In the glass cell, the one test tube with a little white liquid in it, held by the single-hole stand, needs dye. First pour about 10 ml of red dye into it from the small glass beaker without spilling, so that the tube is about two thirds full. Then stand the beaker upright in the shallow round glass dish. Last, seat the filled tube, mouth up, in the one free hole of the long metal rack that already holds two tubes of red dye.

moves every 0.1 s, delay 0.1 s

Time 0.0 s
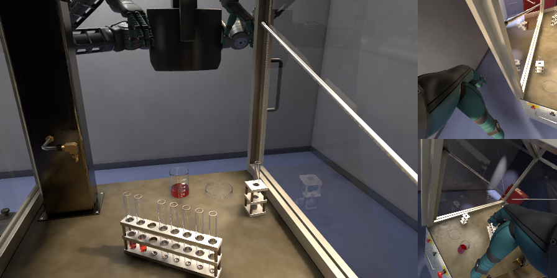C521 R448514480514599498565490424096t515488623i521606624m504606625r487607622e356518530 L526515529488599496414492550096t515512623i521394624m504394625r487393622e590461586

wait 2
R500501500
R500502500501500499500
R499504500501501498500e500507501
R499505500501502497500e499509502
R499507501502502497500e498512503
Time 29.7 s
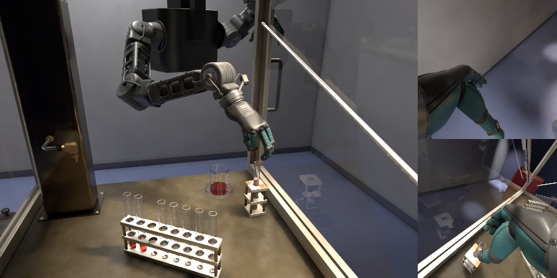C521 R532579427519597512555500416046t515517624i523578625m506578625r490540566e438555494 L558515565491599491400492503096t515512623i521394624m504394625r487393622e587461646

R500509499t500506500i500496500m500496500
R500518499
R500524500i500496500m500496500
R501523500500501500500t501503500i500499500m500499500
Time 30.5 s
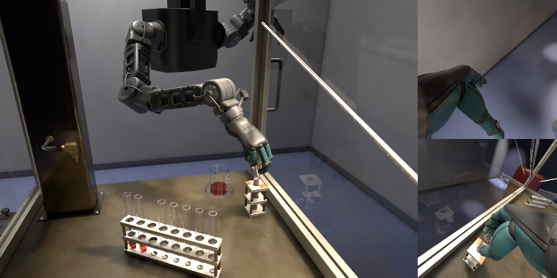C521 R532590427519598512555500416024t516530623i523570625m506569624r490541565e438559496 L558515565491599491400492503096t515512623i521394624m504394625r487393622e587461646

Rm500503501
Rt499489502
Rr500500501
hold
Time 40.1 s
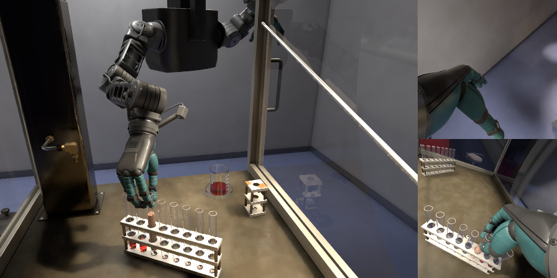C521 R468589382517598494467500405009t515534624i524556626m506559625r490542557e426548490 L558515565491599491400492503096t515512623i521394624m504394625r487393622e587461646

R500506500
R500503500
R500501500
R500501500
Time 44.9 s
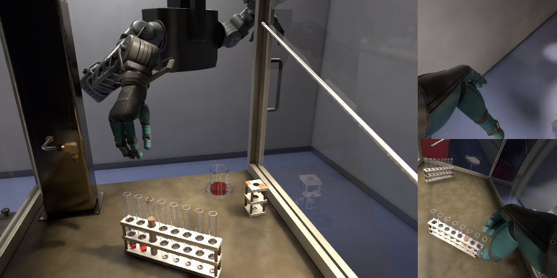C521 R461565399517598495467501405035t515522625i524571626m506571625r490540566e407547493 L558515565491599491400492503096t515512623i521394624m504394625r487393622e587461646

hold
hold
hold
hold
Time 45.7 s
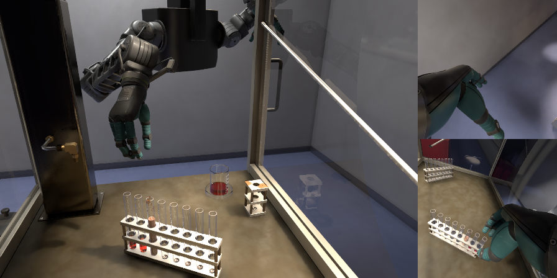C521 R461565399517598495467501405035t515522625i524571626m506571625r490540566e407547493 L558515565491599491400492503096t515512623i521394624m504394625r487393622e587461646

done
